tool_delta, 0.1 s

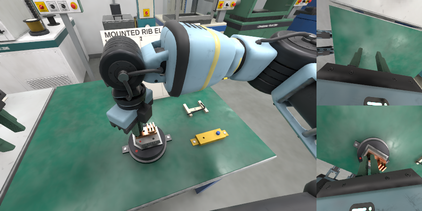R -61 306 195, -1 100 0, 49 0 87, 9. L -333 245 138, 1 100 0, -28 0 96, 40. Base. Head -8 46. Camera 396, 0 72 69, 100 0 0

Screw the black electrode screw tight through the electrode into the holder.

R500499500501500557491 L500500500500500500500 B500500500
